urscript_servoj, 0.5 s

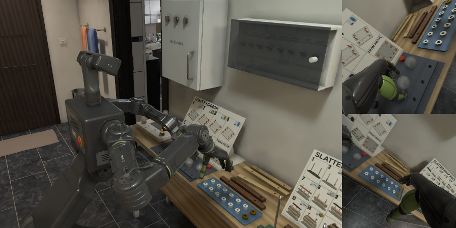R joints 92 112 -75 128 -92 68 -161, 321 -443 207, -1 0 -100, 100 -1 -1, 96, tips 15 -12 123, 21 106 124, 4 106 125, -13 107 122, -28 104 102. L joints 75 9 -90 96 44 -69 62, 461 -110 48, -1 0 -100, -85 52 0, 33, tips 15 -13 125, 15 -80 126, 7 -44 74, -10 -40 66, -21 -39 60. Torso joints 355. Base. Camera -329 -1118 831, 51 77 -38, 83 -56 0
servoj([1.5994, 1.9486, -1.3151, 2.2336, -1.5974, 1.1934, -2.8143]) # right
rq_move(0) # right
set_thumb([0.015, -0.012, 0.123]) # right
set_index([0.021, 0.106, 0.124]) # right
set_middle([0.004, 0.106, 0.125]) # right
set_ring([-0.013, 0.107, 0.122]) # right
set_little([-0.028, 0.104, 0.102]) # right
servoj([1.3170, 0.1630, -1.5730, 1.6823, 0.7609, -1.2114, 1.0843]) # left
rq_move(166) # left
set_thumb([0.015, -0.013, 0.125]) # left
set_index([0.015, -0.080, 0.126]) # left
set_middle([0.007, -0.044, 0.074]) # left
set_ring([-0.010, -0.040, 0.066]) # left
set_little([-0.021, -0.039, 0.060]) # left
set_torso([0.355])
set_base([0.000, 0.000, 0.0000])

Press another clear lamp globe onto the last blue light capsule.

servoj([1.2911, 0.1604, -1.5874, 1.6692, 0.7310, -1.1931, 1.0894]) # left
rq_move(167) # left
set_little([-0.021, -0.040, 0.059]) # left
